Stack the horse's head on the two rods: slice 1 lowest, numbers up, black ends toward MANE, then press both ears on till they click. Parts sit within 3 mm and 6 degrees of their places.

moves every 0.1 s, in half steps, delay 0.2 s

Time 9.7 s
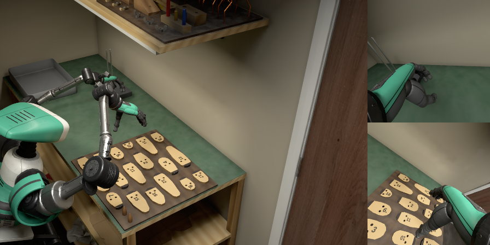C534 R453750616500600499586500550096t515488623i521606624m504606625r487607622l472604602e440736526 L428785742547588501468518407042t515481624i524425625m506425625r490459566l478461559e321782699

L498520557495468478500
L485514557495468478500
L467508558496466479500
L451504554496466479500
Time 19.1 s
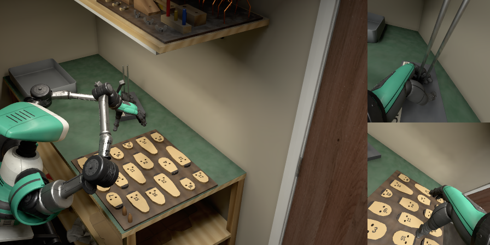C534 R453750617500600499586500550096t515488623i521606624m504606625r487607622l472604602e440736526 L443798745570559541552498415025t515476625i522438624m506434625r489456571l479461560e339764696

L552500417i499509497m498511493r500502500
L549498421i499506498m499510493r499502499
L548500419504502503500i499505499m499509494r499503498
L547498424i499504499m499509494e550490479
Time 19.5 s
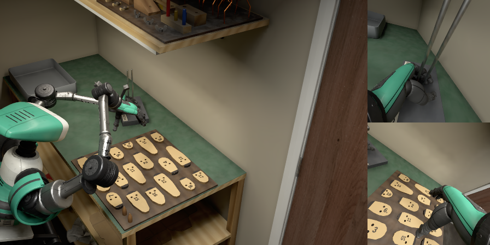C534 R453749617500600499586500550096t515488623i521606624m504606625r487607622l472604602e440736526 L450798734570559541552498414024t515476625i523440624m505435624r490457570l479461560e346763694

L541498436i499503500m499509495r499503498e545488479
L534498449i499503500m499509495r499503497
L525498465i500503500m499509495
Li500503499r500503496
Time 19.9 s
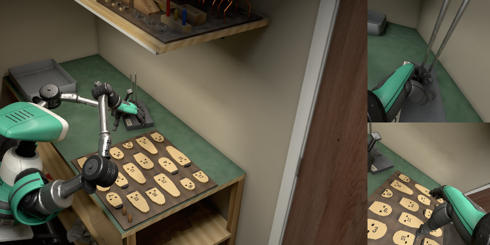C534 R453749617500600499586500550096t515488623i521606624m504606625r487607622l472604602e440736526 L455798724570559541551498414026t515476625i523437624m506433624r490458570l479461560e352762692

Li500503499m499508495
Li500503500r500503495
Li500502500m499507496r499503495
Lr499503494
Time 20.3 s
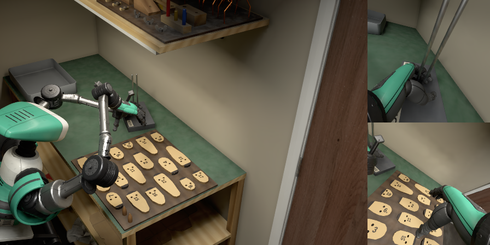C534 R453750617500600499586500550096t515488623i521606624m504606625r487607622l472604602e440736526 L457798722570559540551498414028t515476625i523434625m506433624r490459569l479461560e353762691

Lr499502495
Lm499506497
Li500502500
hold
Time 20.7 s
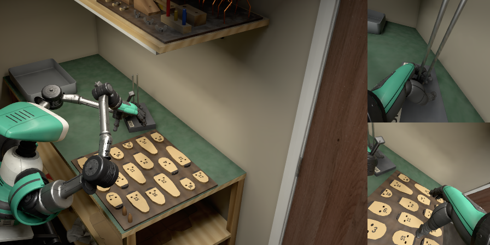C534 R453749617500600499587500550096t515488623i521606624m504606625r487607622l472604602e440736526 L457799721570559540551498414028t515476625i523433625m506433624r490461565l479461560e354762691

Lm499505498
Li500502500m499504498r500500498
Li500501500r500499499
Lm499503498r500499500
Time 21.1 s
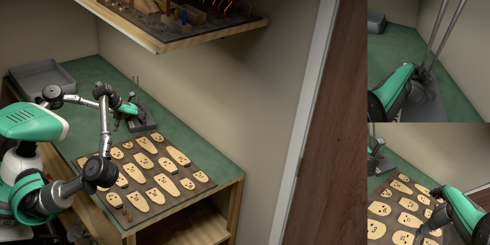C534 R453749617500600499587500550096t515488623i521606624m504606625r487607622l472604602e440736526 L458799721570559541551499414028t515476625i523432625m506434624r490462564l479461559e355762691

Lt500499500
R506504486t500506501i500494501m500494500r500494500l500496502 L500494500t500504500i500496500m499497499
R515512468500502500500t500511501i500489501m500488500r500488500l500491504 L494494514t500510500i500489500m499490499
R527520443500506500500t500511501i500488501m500488500r500488500 L488486524t500515500i500481499m500482499
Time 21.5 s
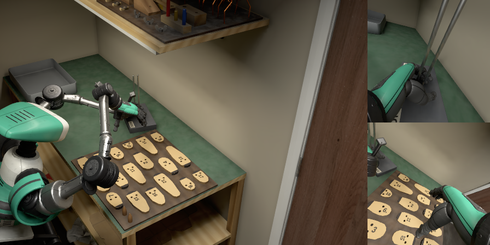C534 R453750617500600499586500550096t515488623i521606624m504606625r487607622l472604602e440736526 L458798720570559541551499414029t515476625i524432626m505433625r490461563l479461560e355762691

R537530427500508500500t500512500i500488500m500488500r500488500 L482476527t500515499i500483499m500480499r499500501
R544536414500508500500t500502500i500499500m500499500r500494500l501495503e502536418 L475468513i500491500m501488501r499500501
R545538409500508500500t500514500i500494500m500497500r500495500l501493503 L467466492t500505500m501496502r500500502
R546536406500508500500t500503500i500498500m500497500r500498500l500493503 L453456475500502500500e458480510
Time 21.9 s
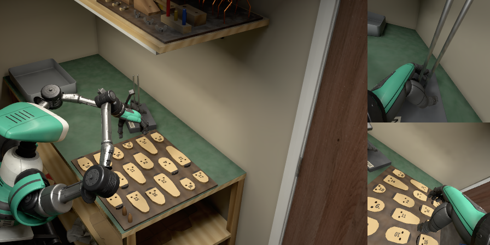C534 R458754606500600500588500547076t515501624i521591626m504592625r488592622l472596606e441741517 L456796724570559541551500414060t515490625i524414625m505415624r490461564l479461560e353762692

R546538406500508500500t500504500i500496500m500495500r500497500l500496501 L441444463r500499501e445478511
R545540409500510500500i500501500m500499500 L438442462495516512500r500499501e429480512
R545540409500510500500t501517499i500492500m500497500 L450454468489534526500e429486510
R546540411498508501500t500500499i500499500 L465470466487548536500e438492507
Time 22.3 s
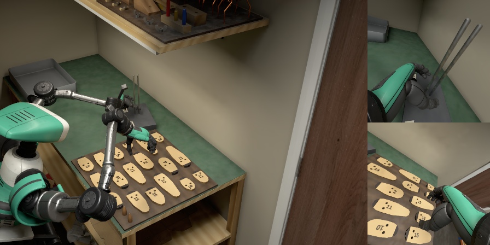C534 R468762587500600500591500542065t515508625i521587626m504588625r488588622l472588609e440750499 L447787720570559541550500414069t515495625i524411626m506411626r490461565l479461560e343758694

R548542410498508501500t500507500i500495500m500495500 L479486459489552539500e454494503
R547540413499508498500t499491500i500502500m500499500 L496494453493552539500e481490498
R544542414499508498500 L509506448496552540500e503490496
R538532429500508500500t500494500 L522508451499552541500e523486493
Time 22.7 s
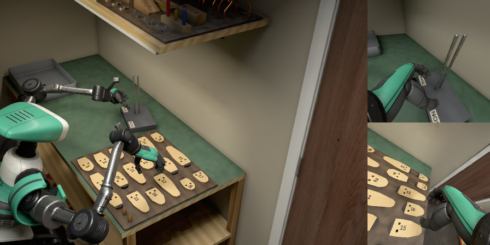C534 R477770568500600500593500536055t515514624i521584626m504585625r488586622l472588609e435760485 L439781712563576515522501403069t515495625i524411626m506411626r490460566l479461560e331756695

R529524447500506500500 L533510454503552541500e539482489
R516514469 L539512457508552541500
R505504488 L541512457512554541500
R501500497 L542514458515552537500
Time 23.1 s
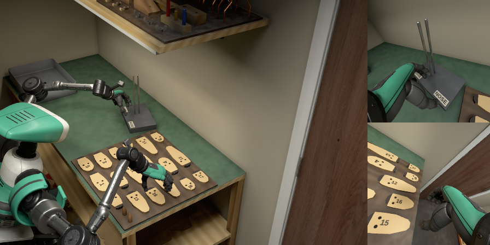C534 R485778553500600501595500531061t515509624i521585626m504585625r488586622l472588609e429769477 L442783701540592495485501401069t515495625i524411626m506411626r490460566l479461560e335753694

L542512460517550534500
L534510466518542527500
L525506474515532520500
L512502485510518511500
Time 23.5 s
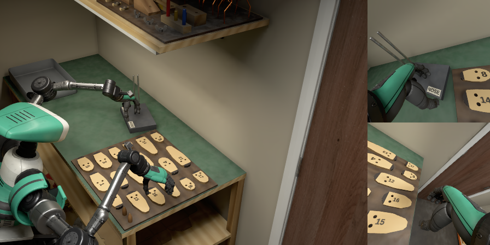C534 R486779552500600500595500531061t515509624i521585626m504585625r488586622l472588609e428769476 L449786692511599495449501414069t515495625i524411626m506411626r490460566l479461560e347750690

L505500493
hold
hold
hold
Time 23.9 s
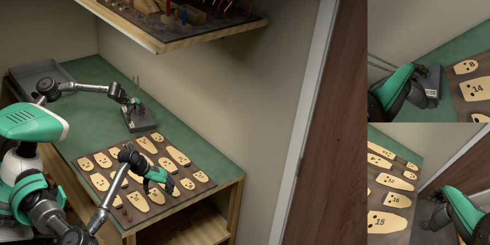C534 R486778552500600500595500531061t515509624i521585626m504585625r488586622l472588609e428769476 L452787688501600502436502423069t515495625i524411626m506411626r490460566l479461560e352750687

R498494501 L498494501
R497484499e500488500 L497482499e501500502
R496472497e497476499 L497468499e501498502
R496460497e495462498 L495458498e501488497
R496454497499502498500e497458499 L495454498502500499500e501486497
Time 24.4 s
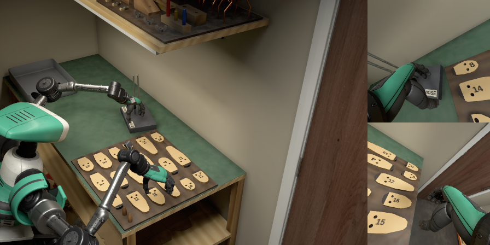C534 R486777552500600500595500531061t515509624i521585626m504585625r488586622l472588609e428768476 L452786688501600501436502423069t515495625i524411626m506411626r490460566l479461560e352750687

R497450499e498458501 L497448499e502482495
R498458501500500500500e497460499 L500456500e503482489
R500460500e495460498 L501460502e502476490
R500464500e492460497 L500466500e499472489
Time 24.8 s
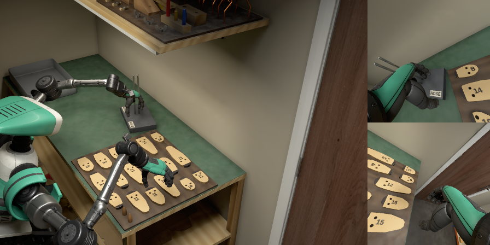C534 R485767551501600500595499530061t515509624i521585626m504585625r488586622l472588609e428760476 L452776688502600502436503423069t515495625i524411626m506411626r490460566l479461560e353747687

R499466498e495464498 L499468498e499476489
R500466500e495464498 L500468500e499474489
R500464500e493460499 L501462502499500498500e496470488
R500460500e492456497 L500460500e498466488
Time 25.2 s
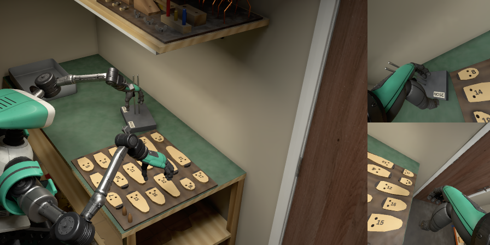C534 R485760551501600500595499531061t515509624i521585626m504585625r488586622l472588609e427752476 L452768688502600502436503423069t515495625i524411626m506411626r490460566l479461560e353742684

R500460500e493456499 L499460498e500466487
R500462500e493458499 L499464498e500470487
R500458500e494456501 L501458502e502468486
R500456500e494456501 L501456502e502466486
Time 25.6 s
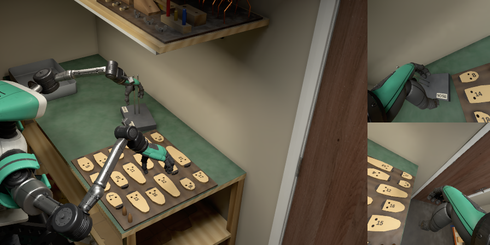C534 R485751551501600500595499531061t515509624i521585626m504585625r488586622l472588609e426743477 L452760688502600502436503423069t515495625i524411626m506411626r490460566l479461560e353735682

R500464500e496464502 L498466501e500472487
R500464500e496462500 L498466501e500470487
R500458500e494454501 L500458500e502464483
R500454500e495452503 L500454500e504462482
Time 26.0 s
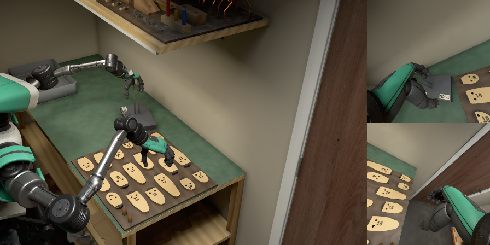C534 R485743551501600500595499531061t515509624i521585626m504585625r488586622l472588609e425734477 L452751688502600502436503423069t515495625i524411626m506411626r490460566l479461560e353728679

R500454500e496454505 L500456500e504464482
R501456502e497456504 L500458500501500502500e504466482
R501460502e497460504 L501460502e504470482
R501462502e497460504 L503462501e504470482
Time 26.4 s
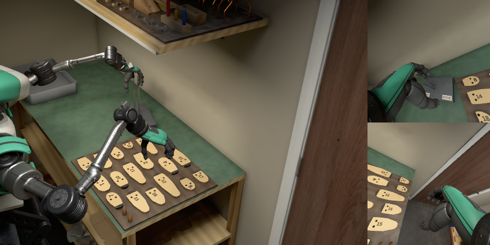C534 R485734551501600501595499531061t515509624i521585626m504585625r488586622l472588609e424724478 L452742688502600502436503423069t515495625i524411626m506411626r490460566l479461560e353721675

R500466500e496460502 L502468499e503472485
R502474499500500500500e496466502 L500476500498500501500e504480487
R502486499e499482503 L500488500e505498488
R501494502e503496505 L501496502e505508493
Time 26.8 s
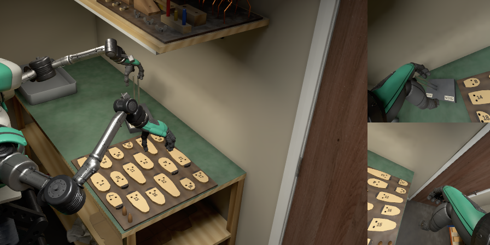C534 R486726552501600500595499531061t515509624i521585626m504585625r488586622l472588609e423716478 L452734688502600502436502423069t515495625i524411626m506411626r490460566l479461560e354714672

Le503508496
R501500502
R500496500500500500500
hold
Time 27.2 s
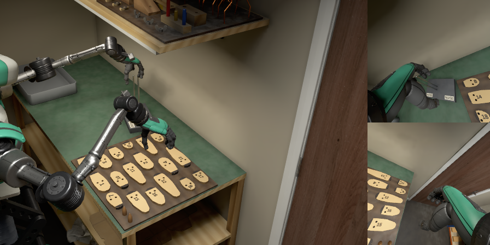C534 R486725552500600500595500531061t515509624i521585626m504585625r488586622l472588609e423714478 L452734688501600501436501423069t515495625i524411626m506411626r490460566l479461560e355715670

B500500498
B501499488
L500498500 B502498471
B504496454
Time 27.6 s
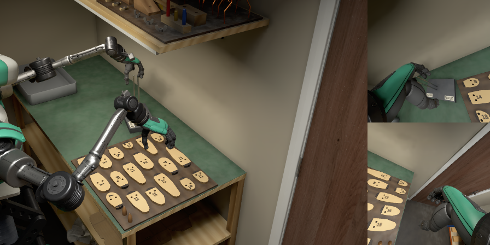C534 R486724552500600500595500531061t515509624i521585626m504585625r488586622l472588609e423714478 L452733688501600501436501423069t515495625i524411626m506411626r490460566l479461560e356715670

B505495442
B506494438
B505495442
B504496453
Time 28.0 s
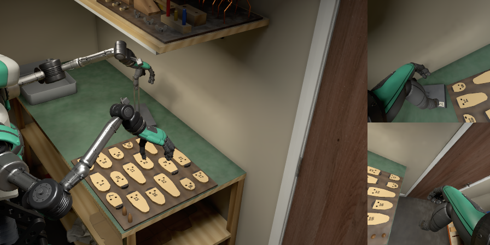C534 R485724533500600500598500519061t515509624i521585626m504585625r488586622l472588609e414714467 L468733672501600501427501431069t515495625i524411626m506411626r490460566l479461560e370715666

B502497469
hold
hold
hold
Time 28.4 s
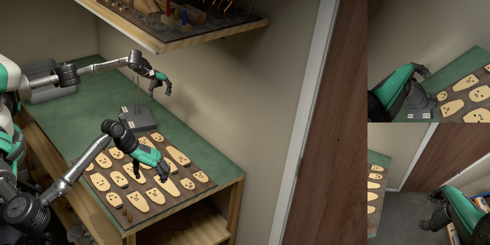C534 R482724510500600500600500505061t515509624i521585626m504585625r488586622l472588609e402714455 L485733650501600501419501442069t515495625i524411626m506411626r490460566l479461560e386715658

hold
hold
hold
hold
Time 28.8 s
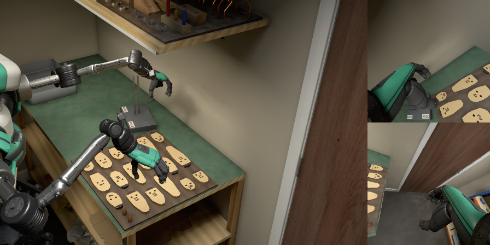C534 R482724510500600500600500505061t515509624i521585626m504585625r488586622l472588609e402714455 L484733650501600501418502442069t515495625i524411626m506411626r490460566l479461560e386715658

hold
hold
L485512489
L469528474
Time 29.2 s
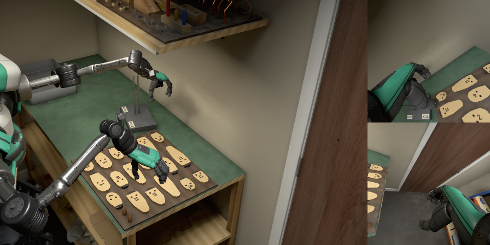C534 R482724510500600500600500505061t515509624i521585626m504585625r488586622l472588609e402714455 L484733650501600501418502442069t515495625i524411626m506411626r490460566l479461560e386715658

L450546459
L439554450
L431562444
L429564443
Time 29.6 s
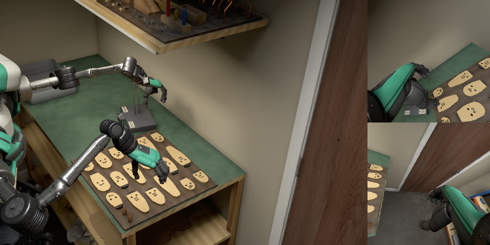C534 R482724510500600500600500505061t515509624i521585626m504585625r488586622l472588609e402714455 L477740644502600501418502442069t515495625i524411626m506411626r490460566l479461560e383719662

L428566441e473536521
L428566441e475534517
L428566441e480536510
L428566441e483536508
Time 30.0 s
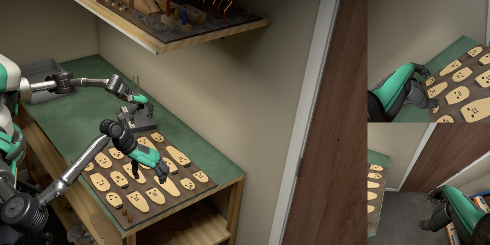C534 R482724510500600500600500505061t515509624i521585626m504585625r488586622l472588609e402714455 L463753632502600501418502442069t515495625i524411626m506411626r490460566l479461560e377729667

L428566441e486534502
L429564443e487534498
L429564440e490536492
L428566441e493538490
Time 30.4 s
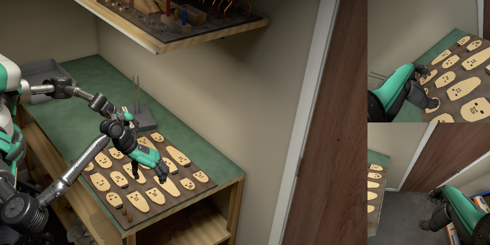C534 R482724510500600500600500505061t515509624i521585626m504585625r488586622l472588609e402714455 L448767619502600501418502442069t515495625i524411626m506411626r490460566l479461560e373736669

L428566441e495538486
L429566443
L433566444
L437566449
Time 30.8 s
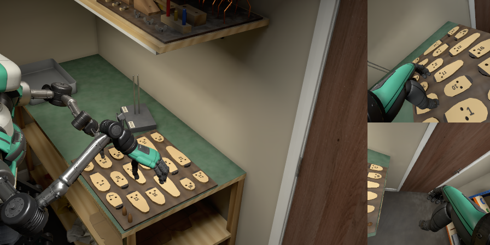C534 R482724510500600500600500505061t515509624i521585626m504585625r488586622l472588609e402714455 L433781607502600501418502442069t515495625i524411626m506411626r490460566l479461560e371744667

L451558461
L467546473
L484534485
L492524494
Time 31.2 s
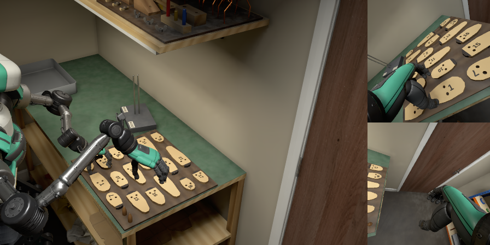C534 R482724510500600500600500505061t515509624i521585626m504585625r488586622l472588609e402714455 L421794597502600501418502442069t515495625i524411626m506411626r490460566l479461560e370752662

Le501498501
L500504500
hold
hold
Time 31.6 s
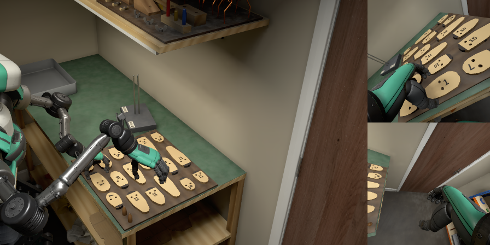C534 R482724510500600500600500505061t515509624i521585626m504585625r488586622l472588609e402714455 L420798596501600501418502442069t515495625i524411626m506411626r490460566l479461560e369755661

hold
L497508500
L496518498
L496524498
L499522499
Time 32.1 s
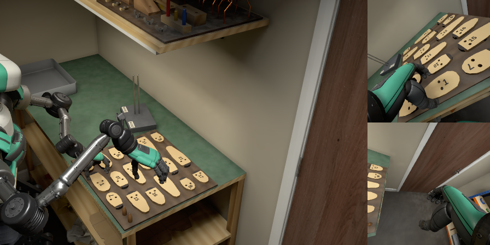C534 R482724510500600500600500505061t515509624i521585626m504585625r488586622l472588609e402714455 L420799595501600501418502442069t515495625i524411626m506411626r490460566l479461560e370754661

hold
hold
hold
hold
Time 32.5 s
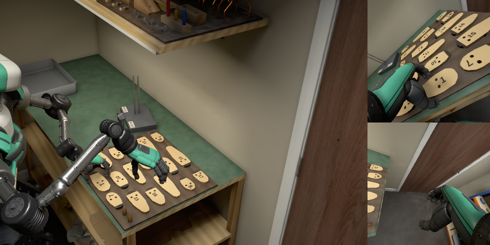C534 R482724510500600500600500505061t515509624i521585626m504585625r488586622l472588609e402714455 L419803595501600501418502442069t515495625i524411626m506411626r490460566l479461560e369756661

L500500500
L500504500
L500508500
L499510501
L499508501
L500508500
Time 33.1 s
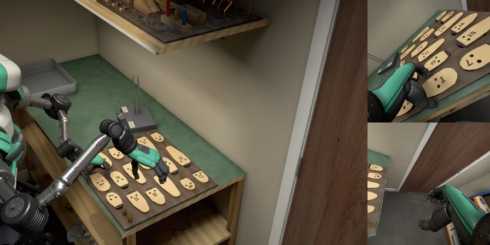C534 R482724510500600500600500505061t515509624i521585626m504585625r488586622l472588609e402714455 L419804595501600501418502442069t515495625i524411626m506411626r490460566l479461560e368756661

L500510500
L499510499
L500500500
hold
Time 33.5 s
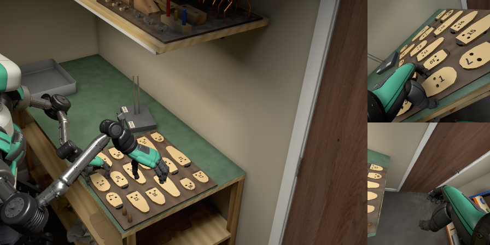C534 R482724510500600500600500505061t515509624i521585626m504585625r488586622l472588609e402714455 L419806595502600501418502442069t515495625i524411626m506411625r490460566l479461560e368757660

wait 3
Lm501501500
hold
Lt500496500i500504500m500505500
L500498500
Li500504500m500505500
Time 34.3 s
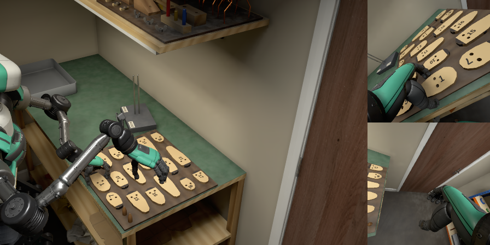C534 R482724510500600500600500505061t515509624i521585626m504585625r488586622l472588609e402714455 L419806595501600501418502442069t515495625i524411626m507412625r490460566l479461560e368757660

Lt500496500i500505500m500505500
Lm500505500
Lt500496500i500505500m500505500
Lt500496500i500505500m500505500
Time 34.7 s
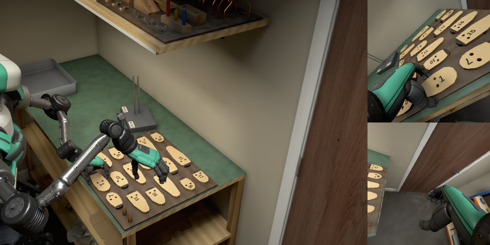C534 R482724510500600500600500505061t515509624i521585626m504585625r488586622l472588609e402714455 L419805595501600501418502442059t515491625i524417626m506418626r490460566l479461560e368757660

Lt500501500i500505500m500505500
Li500500499m500506500
Li500499500m500506500
Lt500495500i500502500m500501499
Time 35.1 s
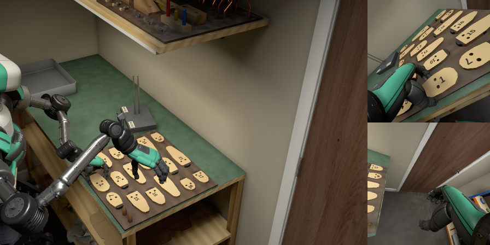C534 R482724510500600500600500505061t515509624i521585626m504585625r488586622l472588609e402714455 L419805595501600501418502442052t515489625i524422626m506424626r490460566l479461560e368757660

Lt500487499i500506500m500502499r500500498l500500498
L499490501t501481498i499509499m500505498r500500497
L499470501t501481498i499509499m500508498r500500497l501500497
L500454500t501481497i499511498m500510497r500500497
